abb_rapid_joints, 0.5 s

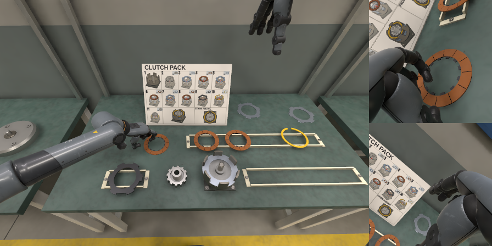R joints 76 87 -35 123 88 -92 55, 520 -229 485, 0 0 -100, 100 0 0, 96, tips 17 -13 122, 29 106 123, 6 107 125, -18 107 121. L joints 36 58 -57 104 65 -42 -5, 567 144 28, 1 -1 -100, -60 80 -1, 24, tips 17 -19 108, 26 -74 109, 6 -44 74, -13 -40 66. Torso joints 739. Base. Camera 129 -6 632, 67 -5 -74, -7 -100 0
T_ROB_R: MoveAbsJ [75.6,87.4,-35.5,123.0,88.5,-91.8,55.5], vmax, fine, tool0;
T_ROB_R: g_MoveTo 96.0;
T_ROB_R: Set_thumb [16.8,-12.7,121.9];
T_ROB_R: Set_index [29.1,106.0,123.5];
T_ROB_R: Set_middle [5.6,107.0,124.6];
T_ROB_R: Set_ring [-18.0,106.8,121.1];
T_ROB_L: MoveAbsJ [36.2,57.5,-56.6,104.0,65.1,-41.7,-4.5], vmax, fine, tool0;
T_ROB_L: g_MoveTo 23.6;
T_ROB_L: Set_thumb [17.5,-18.6,107.9];
T_ROB_L: Set_index [26.4,-73.7,109.4];
T_ROB_L: Set_middle [5.6,-43.5,74.5];
T_ROB_L: Set_ring [-13.1,-40.2,66.4];
Set_torso [738.7];
Set_base [0.0,0.0,0.0];

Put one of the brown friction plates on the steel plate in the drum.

T_ROB_R: MoveAbsJ [75.6,87.4,-35.5,123.0,88.5,-91.8,55.4], vmax, fine, tool0;
T_ROB_L: MoveAbsJ [35.8,56.2,-57.5,102.2,64.2,-41.0,-5.6], vmax, fine, tool0;
T_ROB_L: g_MoveTo 23.9;
T_ROB_L: Set_thumb [17.5,-18.3,108.0];
T_ROB_L: Set_index [26.7,-74.3,109.3];
T_ROB_L: Set_middle [5.6,-43.4,74.0];
T_ROB_L: Set_ring [-13.3,-40.3,65.9];
